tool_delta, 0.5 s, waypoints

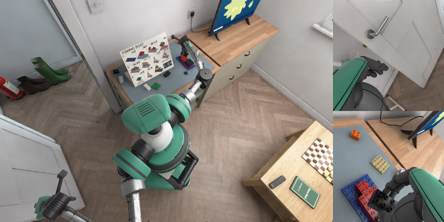R 199 922 1072, -1 100 0, 54 1 84, 27, tips 15 26 124, 23 67 126, 6 68 125, -10 43 56, -22 42 51. L -443 789 -45, 0 100 0, 100 0 8, 96, tips 15 12 123, 21 -106 124, 4 -106 125, -13 -107 122, -28 -104 102. Base. Camera 1054, 4 88 46, 100 -4 0

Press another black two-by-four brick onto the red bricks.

R491543532499499546485t501512497i499494499m500493498r500499500l500500500 L500500500 B500500500
